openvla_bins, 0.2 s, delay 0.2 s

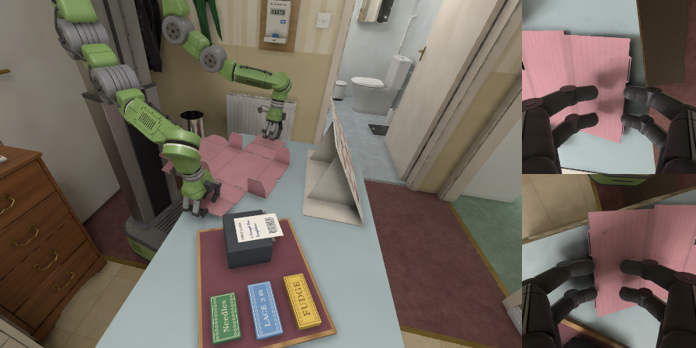R -175 98 740, 5 65 76, 44 -69 57, 26, tips 18 -23 132, 18 20 131, -18 20 130, -18 -23 132. L 47 -164 1105, -16 90 42, 42 -32 85, 27, tips 18 23 133, 18 -20 131, -18 -20 131, -18 23 132. Base. Camera 553, 6 -79 -61

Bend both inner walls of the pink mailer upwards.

126 136 128 118 124 132 40 128 128 128 128 128 128 128 128 128 128 128 128 131 130 136 139 131 125 40 128 128 128 128 128 128 128 128 128 128 127 127 128 128 128
